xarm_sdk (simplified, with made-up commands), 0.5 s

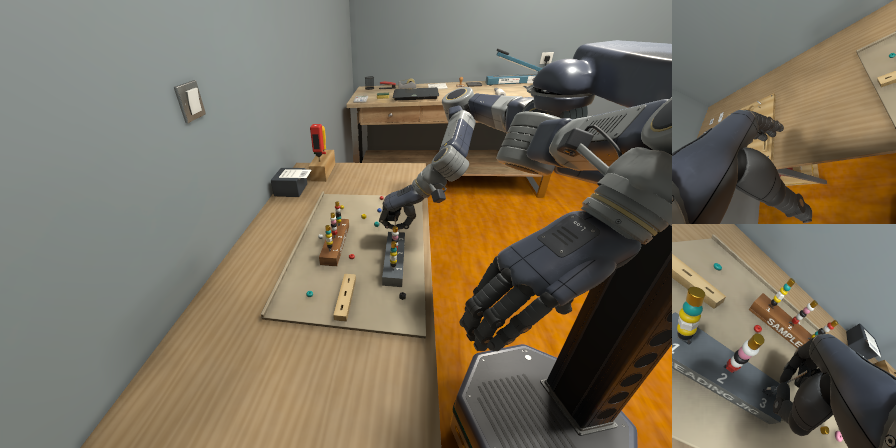R 429 -278 870, 8 -5 -100, 94 -33 9, 0, tips 17 38 106, 19 52 108, 6 43 70, -10 41 62, -22 40 56. L 443 229 1088, 0 0 -100, -100 0 0, 96, tips 15 12 123, 21 -106 124, 4 -106 125, -13 -107 122, -28 -104 102. Base. Camera 669 457 1402, -9 -83 -55, -98 15 -8
right.set_servo_cartesian([428.7, -278.5, 870.2, 174.7, 1.2, 70.7])
right.set_gripper_position(0)
right.move_thumb(17.3, 37.6, 106.4)
right.move_index(19.0, 51.8, 108.5)
right.move_middle(6.5, 43.3, 69.9)
right.move_ring(-9.9, 41.2, 61.8)
right.move_little(-21.5, 39.6, 56.2)
left.set_servo_cartesian([442.6, 229.5, 1087.6, 179.9, 0.1, -90.0])
left.set_gripper_position(850)
left.move_thumb(15.1, 12.0, 123.1)
left.move_index(21.1, -105.7, 124.2)
left.move_middle(4.0, -106.2, 125.3)
left.move_ring(-12.5, -106.9, 121.5)
left.move_little(-28.1, -104.4, 102.2)
base.move(0.0, 0.0, 0.0)

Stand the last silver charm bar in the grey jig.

right.set_servo_cartesian([427.4, -278.4, 860.2, 173.7, 1.1, 70.6])
right.move_thumb(17.8, 35.4, 106.1)
right.move_index(19.0, 53.9, 108.3)
right.move_middle(6.4, 43.3, 69.8)
right.move_ring(-10.0, 41.3, 62.0)
right.move_little(-21.2, 39.5, 56.2)
left.set_servo_cartesian([442.4, 229.4, 1087.8, 179.8, 0.1, -90.0])
